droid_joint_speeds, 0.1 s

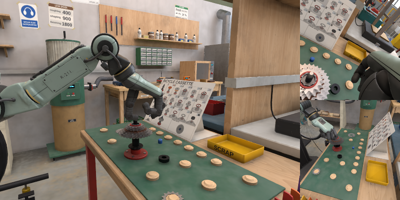R joints 11 10 113 12 -88 -12, 610 -33 163, 0 6 -100, 100 10 1, 25, tips 22 25 129, 22 87 131, 8 53 90, -13 49 80. Torso joints 780. Base. Camera 456 -625 340, 27 95 -18, 96 -28 0

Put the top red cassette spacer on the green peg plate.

[-0.50, -0.09, 0.11, -0.30, 0.06, 0.41, 0.79, -0.005, -0.011, 0.001, 0.000, 0.000, 0.000, 0.000, 0.000, 0.000, 0.000, 0.000, 0.000, 0.000, 0.000, 0.000, 0.00]
